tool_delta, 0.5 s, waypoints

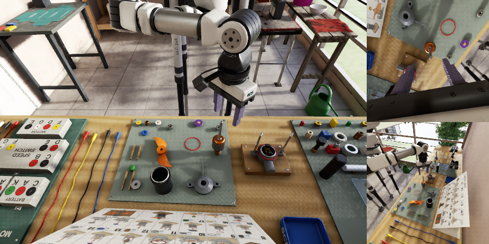R 99 382 371, 1 100 0, -59 1 81, 62. Base. Camera 582, -4 74 67, 100 6 0

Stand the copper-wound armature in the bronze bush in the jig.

R508509506500500500494 B500500500
